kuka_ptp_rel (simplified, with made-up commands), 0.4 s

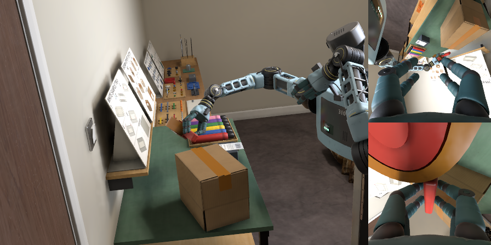R joints 52 94 -53 100 -56 38 -14, 550 -409 1045, 72 43 -55, -65 13 -75, 16, tips 18 -13 131, 19 19 130, -19 15 130, -19 -16 131. L joints 96 35 -33 128 112 -89 -59, 270 12 1273, 21 -72 -67, 96 28 0, 43, tips 19 30 131, 19 -29 131, -19 -30 131, -19 30 131. Torso joints 675. Base. Camera 1062 1178 1756, -28 -89 -37, -94 33 -11

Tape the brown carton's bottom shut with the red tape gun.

R: PTP_REL {A1 8.33, A2 -19.71, A3 0.19, A4 -25.07, A5 -16.27, A6 32.84, A7 1.82}
R: GRIP(0.6)
R: SET_index({index_x 0.0, index_y -0.1, index_z 1.0})
L: PTP_REL {A1 0.00, A2 0.04, A3 0.06, A4 0.05, A5 0.05, A6 -0.01, A7 0.03}
L: GRIP(43.4)
